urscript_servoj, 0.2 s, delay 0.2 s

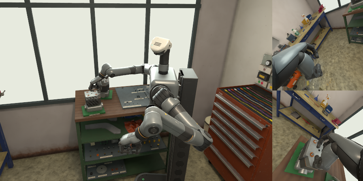R joints 23 74 -24 118 57 -64 32, 581 -303 201, 0 -2 -100, 98 20 0, 14, tips 17 25 108, 26 68 109, 6 44 75, -13 40 66. L joints -48 37 77 138 98 -92 -20, 220 510 284, 0 0 -100, -98 19 0, 10, tips 18 -28 107, 26 -65 109, 6 -44 75, -13 -40 67. Torso joints 728. Camera 156 1247 957, 5 -90 -43, -100 -6 2
servoj([0.3938, 1.2839, -0.4177, 2.0629, 0.9929, -1.1107, 0.5606]) # right
rq_move(218) # right
set_thumb([0.017, 0.025, 0.108]) # right
set_index([0.026, 0.068, 0.109]) # right
set_middle([0.006, 0.044, 0.075]) # right
set_ring([-0.013, 0.040, 0.066]) # right
servoj([-0.8304, 0.6436, 1.3488, 2.4169, 1.7145, -1.6103, -0.3422]) # left
rq_move(228) # left
set_thumb([0.018, -0.028, 0.107]) # left
set_index([0.026, -0.065, 0.109]) # left
set_middle([0.006, -0.044, 0.075]) # left
set_ring([-0.013, -0.040, 0.067]) # left
set_torso([0.728])

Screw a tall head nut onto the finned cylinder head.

servoj([0.4076, 1.2937, -0.3998, 2.0633, 1.0286, -1.1275, 0.5538]) # right
set_middle([0.006, 0.044, 0.074]) # right
set_thumb([0.018, -0.028, 0.108]) # left
set_index([0.025, -0.065, 0.109]) # left
set_middle([0.006, -0.044, 0.074]) # left
